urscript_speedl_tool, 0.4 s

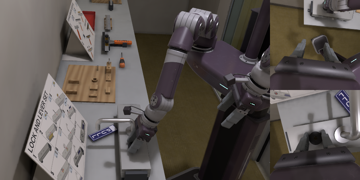R 55 784 786, -39 92 -3, -9 -1 100, 42. L 322 533 684, -33 93 14, 3 -14 99, 60. Base. Camera 879, 5 56 83, 100 -8 0

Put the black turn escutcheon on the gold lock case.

speedl(in_tool([-0.007, 0.002, 0.003, 0.00, 0.27, 0.00]), a=5) # right
rq_move(167) # right
speedl(in_tool([0.000, 0.000, 0.000, 0.00, 0.00, 0.00]), a=5) # left
rq_move(93) # left
set_base([0.000, 0.000, 0.000])
